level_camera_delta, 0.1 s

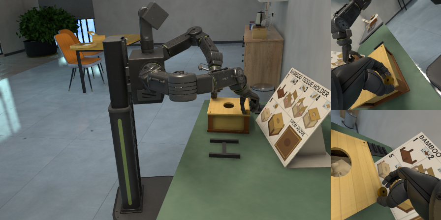R 338 482 1152, 0 100 0, 91 0 42, 32, tips 12 17 105, 20 62 105, 6 61 105, -9 34 52, -18 33 48. L 222 480 1375, 0 100 0, 6 0 100, 22, tips 13 -21 105, 21 -56 105, 5 -57 105, -8 -36 47, -18 -35 42. Base. Camera 592, -2 37 93, 100 6 0

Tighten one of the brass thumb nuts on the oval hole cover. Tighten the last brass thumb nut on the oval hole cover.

R499499499500464500502t502499500i501500500m500501500r500500501l500500500 L500501500500467499511t500506500i499493500m500495500r500501503l500501503 B500500500
